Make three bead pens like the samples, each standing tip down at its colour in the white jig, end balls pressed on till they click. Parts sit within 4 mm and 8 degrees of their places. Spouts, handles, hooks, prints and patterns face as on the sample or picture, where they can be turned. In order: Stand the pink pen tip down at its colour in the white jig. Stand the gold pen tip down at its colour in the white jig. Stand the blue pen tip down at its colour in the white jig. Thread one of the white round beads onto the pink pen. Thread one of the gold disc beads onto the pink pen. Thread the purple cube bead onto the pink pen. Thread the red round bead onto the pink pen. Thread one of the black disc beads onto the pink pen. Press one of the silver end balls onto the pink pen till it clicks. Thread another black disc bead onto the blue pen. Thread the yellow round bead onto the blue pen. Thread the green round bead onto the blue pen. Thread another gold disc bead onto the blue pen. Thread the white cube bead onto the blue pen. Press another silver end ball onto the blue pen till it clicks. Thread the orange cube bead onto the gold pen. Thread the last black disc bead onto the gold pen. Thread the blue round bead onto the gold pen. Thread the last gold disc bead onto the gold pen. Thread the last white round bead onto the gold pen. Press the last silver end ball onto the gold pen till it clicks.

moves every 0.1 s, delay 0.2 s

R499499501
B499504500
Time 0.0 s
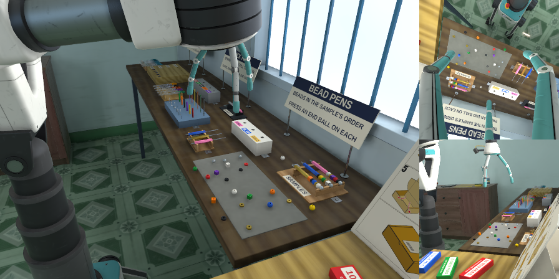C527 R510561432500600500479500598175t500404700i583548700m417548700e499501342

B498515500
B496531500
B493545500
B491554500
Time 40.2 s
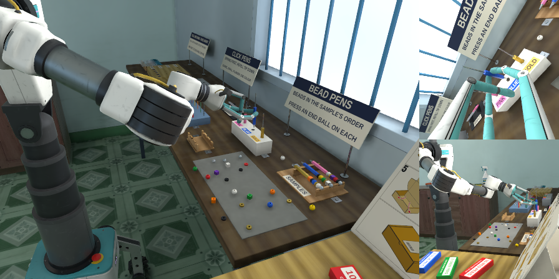C527 R539596491585542532461591485037t500553654i510504698m490504698e475552379

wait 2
R498502500500500501500
R498506500500500502500
R498512500500500502500
R499516500
R498520501
R498521501
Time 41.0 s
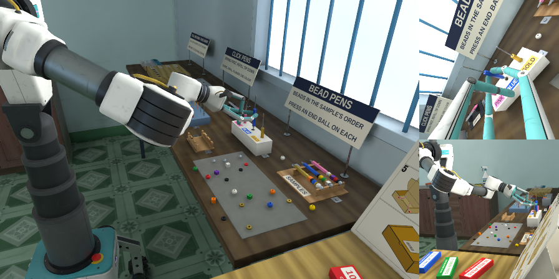C527 R539598491584543532459590486037t500553654i510504698m490504698e474552379

R499520501
R499517501
R499510501
hold
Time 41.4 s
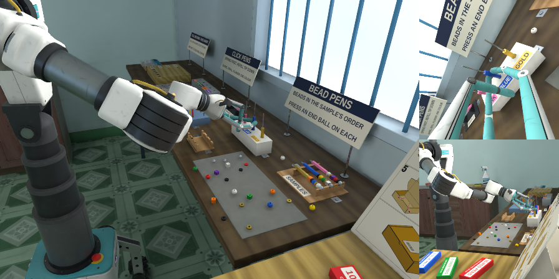C527 R539606491584544532459590485037t500553654i510504698m490504698e473557380

R499500500
hold
R499499500
Ri502501499m498501499
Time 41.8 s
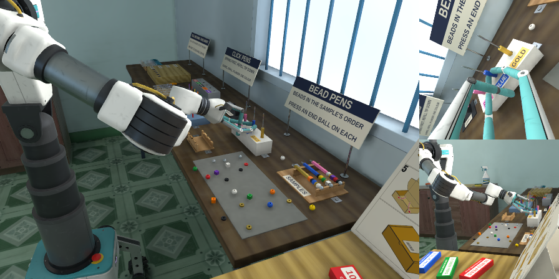C527 R539609491584544532459590486037t500553654i510504698m490504698e472557380

hold
Ri502501499m498501499
Ri504502500m496502500
Ri504503501m496503501
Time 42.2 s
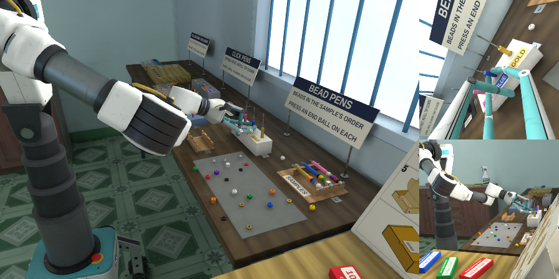C527 R539609491584544532459590485040t500553654i512505697m488505697e472557380

Ri502502501m498502501
Ri500501501m500501501
Rm500501501
Ri500501501m500501501
hold
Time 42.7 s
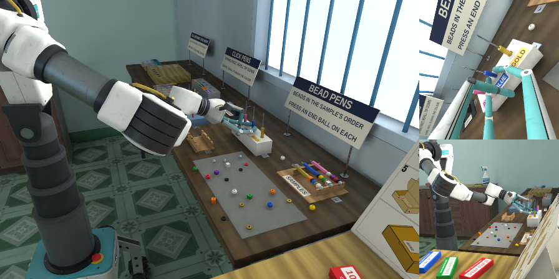C527 R539609491584544532459590486046t500553654i515508699m485509699e472557380

hold
R493497498
R486493495
R475486491e499495487
R468477489
R466465488
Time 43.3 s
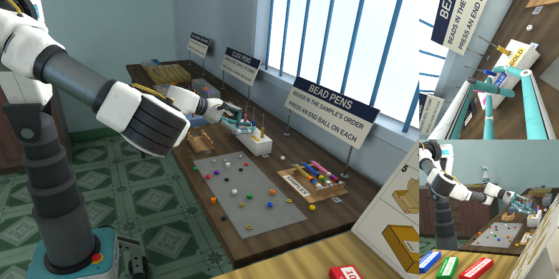C527 R535607489584544532459590485046t500553654i515509699m485509699e472557378

R467456488
R470453489500500500500
R473456490
R479465493
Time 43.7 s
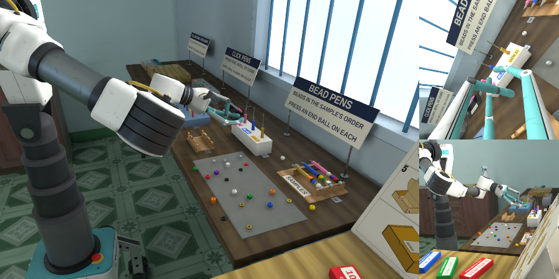C527 R525595486584544532459590486046t500553654i515509699m485509699e472554374

R485474496
R491486498
R495493500
hold
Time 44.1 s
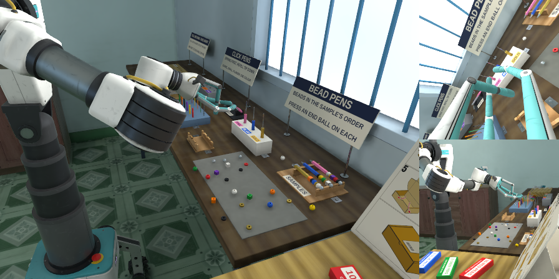C527 R518584483584544533458590486046t500553654i515509699m485509699e473550371

hold
hold
Rt500499501i501500501m499500501
Rt500484518i510506503m490506503
Rt500446543i531518506m468518506
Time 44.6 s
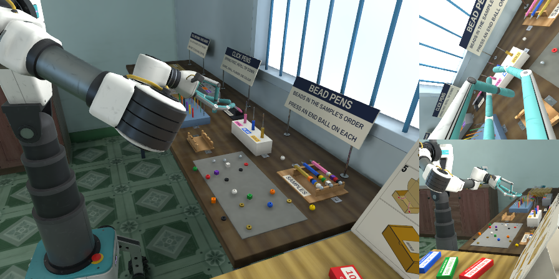C527 R518583483584544532459590486047t500553654i516509699m484509700e473550371

Rt500398547i552530503m448530503
Rt500381521i553531496m447530496
Rt500424500i534520493m466520493
Rt500461492
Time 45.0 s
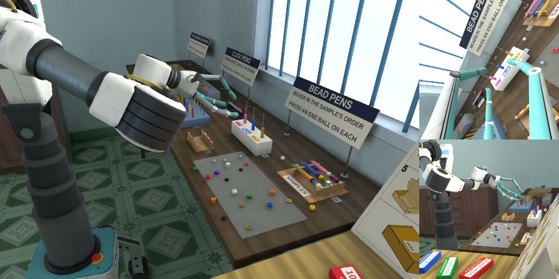C527 R518583483584544532458590486132t500443707i569540704m431540704e473550371

Ri504502499
hold
R499499500t500503500i497498500m503498500
R499500497500502502500t500509500i491495500m508495500
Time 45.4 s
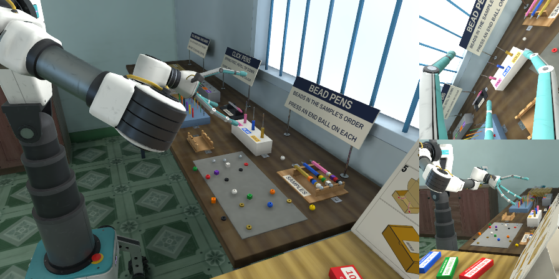C527 R518583483584544532459590486175t500404699i584548699m416548699e473550371

R499502493501504504500t500512500i490494500m511494500
R499503487502507507500t500511500i490494500m510494500
R499505483502509509500t500512500i490494500m510494500
R499506480502511511500t500511500i490494500m510494500e498498492
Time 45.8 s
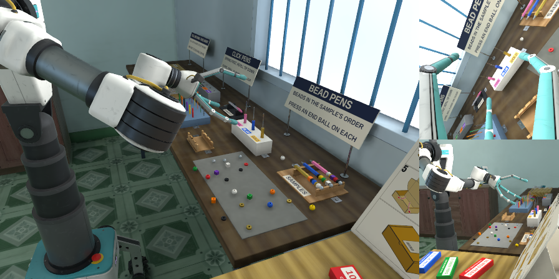C527 R518584481583546530455589488155t500416700i573542700m427542699e473550371

R500506480503511512500t500511500i490494500m511494500
R500506479503511512500t500511500i490494500m511494500
R500507479503511512500t500511500i490494500m511494500
R500507479502512511500t500511500i490494500m511494500
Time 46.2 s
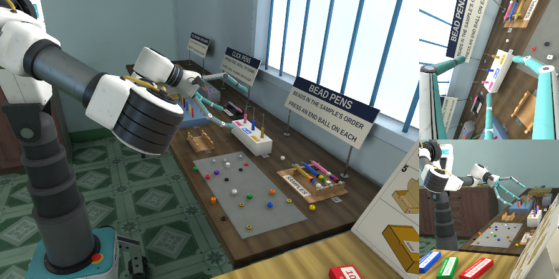C527 R518587473579557521442581498120t500433700i558533700m443533699e472550368

R500507480502512511500t500512500i490494500m511494500
R500506479502512511500t500512500i490494500m510494500
R500507479503511512500t500512500i490494500m510494498
R501507479503511512500t500512489i489494491m510494488
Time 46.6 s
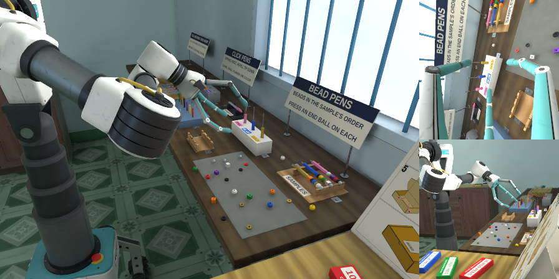C527 R517591465573567512432572510088t500450700i544525700m457525699e470551366

R501507479503511512500t500512478i489494481m510494479
R501506479502511511500t500512471i490495471m510494473
R501506479502511511500t500508489i494497492m505497495
R501507479502511511500t500511496i488493495m512493494
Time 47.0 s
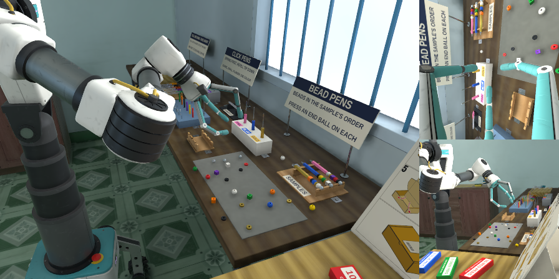C527 R517594456564577506424561522051t500468676i528516678m473516676e469550362

R501507478503512512500t500502496i498499493m502499494
R501507478503512512500i502501490m498501491
R500507479503511512500i505502495
R501507479502511511500t500501499i499499499m500500499
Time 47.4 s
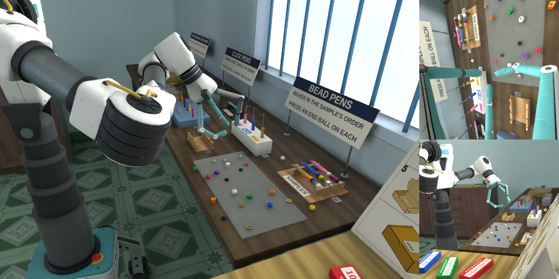C527 R517597449554584501421551533037t500474669i521512670m479512669e468550359

R501507478502511511500t500500499i499500500m500500501
R502507478503511511500t500499500i500501500m500500501
R501507478503511512500i501501500m499500500
R501507478503511512500
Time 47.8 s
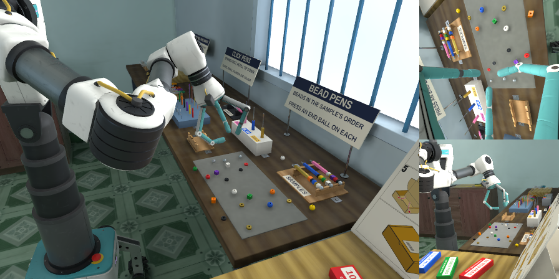C527 R517601441542591498420538546041t500473667i523513667m476514668e466549356

R502507478503511512500
R502508478502511512500
R502508478502511511500
R501507478502512511500
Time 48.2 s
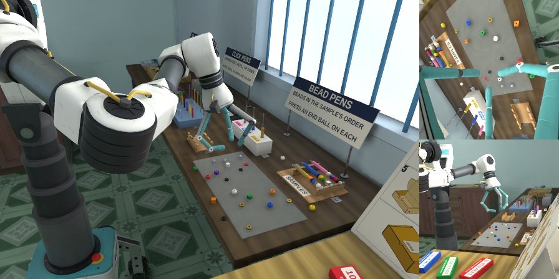C527 R517604433528596497422525558043t500472668i524514667m476514668e464547351

R501507477503512511500
R502507477503511512500
R502509477503511512500
R501512479502510510500
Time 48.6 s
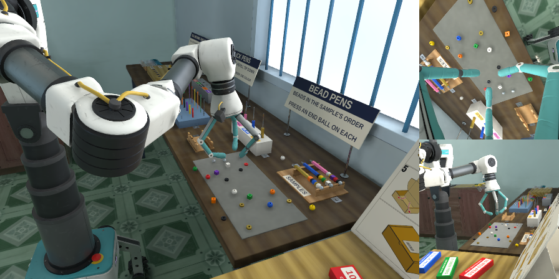C527 R517608424513599498430511570043t500472668i524514667m476514668e461546347

R501516481502508508500
R500520484501506506500
R500524488
R499525492
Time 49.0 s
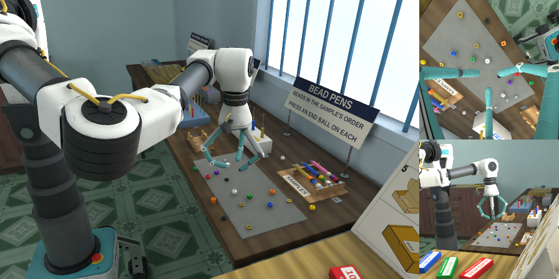C527 R517613417502600500436502577043t500472668i524514667m476514668e460546345

R499524494
R499520495
R499516496
R499511498e498500497
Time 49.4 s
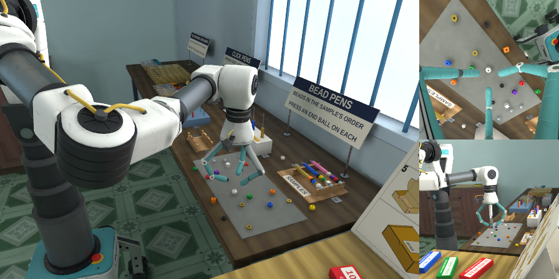C527 R516622414500600500438500578043t500472668i524514667m476514668e458548344

R498507499
hold
hold
R499499501
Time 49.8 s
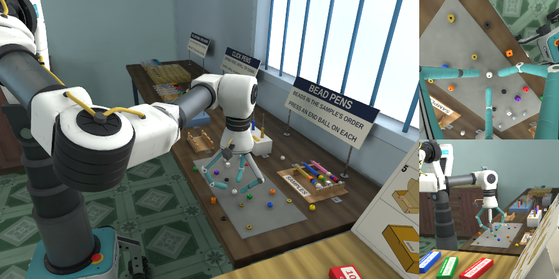C527 R516626413500600500438500578043t500472668i524514667m476514668e457549343

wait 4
R499503501
R499507501
R498511500
R499511500
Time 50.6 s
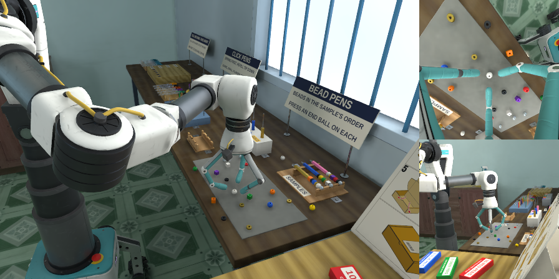C527 R517626413500600500438500578043t500472668i524514667m476514668e457549343

R499509500
R499506501
R499503501
hold
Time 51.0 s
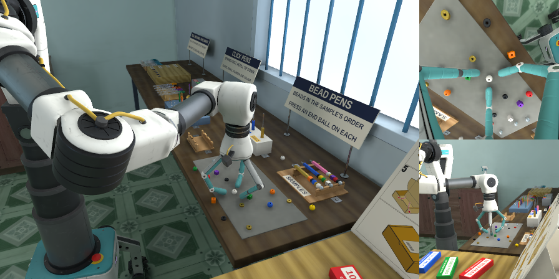C527 R516631413500600500438500578043t500472668i524514667m476514668e457551344

hold
R499500501t500504500i496497500m504498500
R499499501
R498499501t500504500i496497500m504498500
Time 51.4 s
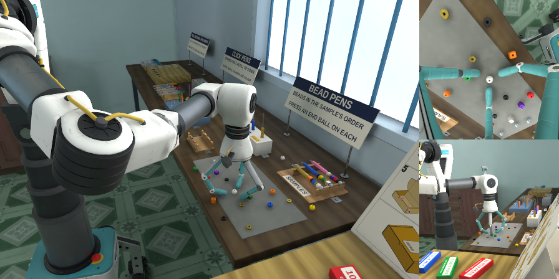C527 R517631413501600500438501578042t500473667i524514667m476514667e457551344

Rt500504501i496498500m504498500
Rt500504501i496498500m504498500
Rt500504500i496498500m504498500
Rt500505500i496498500m504498500
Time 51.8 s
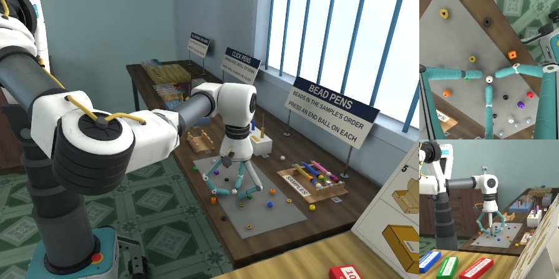C527 R516631413500600500438500578028t500479667i517510667m482510667e457551344

Rt500505500i496498500m504498500
Rt500504500i496498500m504498500
Rt500504500i496497500m504497500
Rt500504500i496497500m504497500
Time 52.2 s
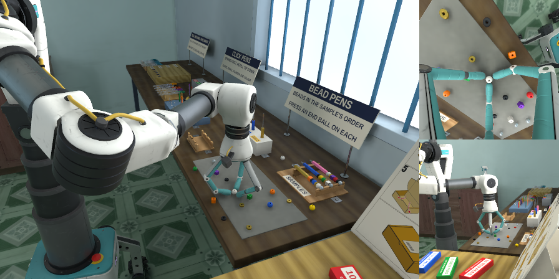C527 R516631413500600500438500578017t500485667i513508667m487508667e457551344

R499498501t500504501i496498500m504497500
R499491502t500501500i498499499m502499499
R500483505t500503497i495497496m505498496
R503474518500499500500t500504496i494496495m506497495
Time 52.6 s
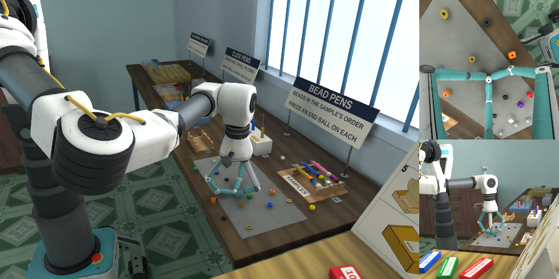C527 R516630413500600500438500578011t500488668i510506668m490506668e457551344

R505470533500498500500
R507471548500496500500i495497497m505497497
R509472557500496500500
R509474562500496500500
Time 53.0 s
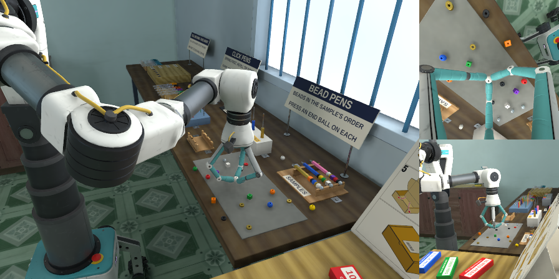C527 R518623420500600500436500577010t500488666i509505666m490506667e460550347

R510474563500496500500
R510474563500495500500
R509474563500495499500
R509474563500495499500
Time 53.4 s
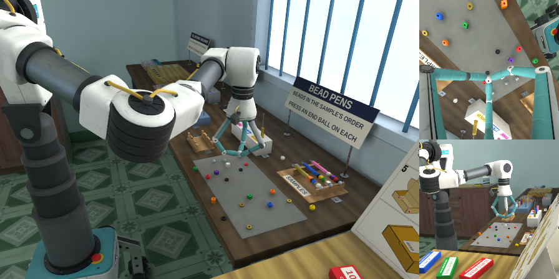C527 R522613444500600500432500573010t500488666i509505667m490505667e472549368

R509475563500496499500
R510474562500496499500
R509474562500496499500
R509474563501496499500
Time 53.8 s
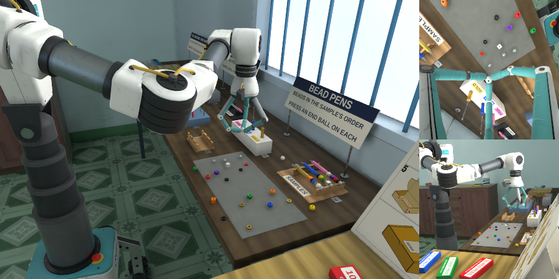C527 R526605463500600500429500570010t500488666i509505667m490505667e478547383

R509475563501496500500
R509476562500496500500e502473564
R509478559500496499500
R507483550500497499500
